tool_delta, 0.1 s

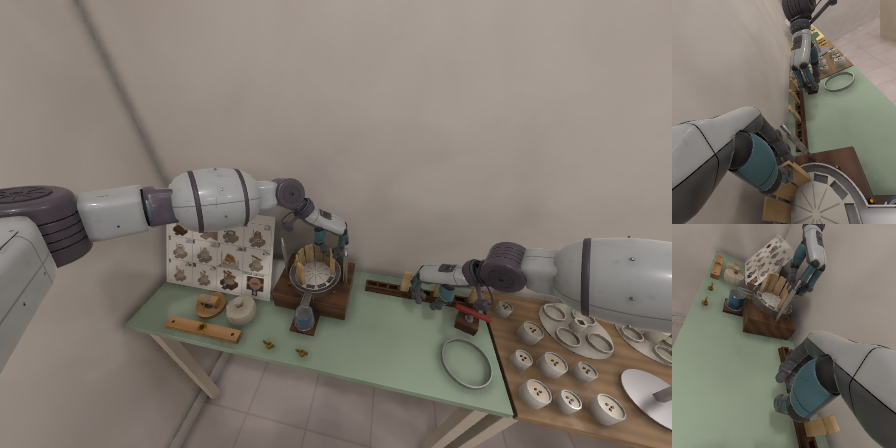R 268 613 415, 0 100 0, -71 0 70, 19, tips 21 38 153, 34 78 154, 9 78 154. L -13 554 557, 2 100 1, -99 2 -15, 2, tips 22 -44 153, 33 -66 155, 10 -68 154. Base. Head 6 38. Camera 746, 0 62 79, 100 0 0

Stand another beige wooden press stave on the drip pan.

R500500500t500500500i500501500 L500500505500500500498t503480493i498511495m498509496 B500500500
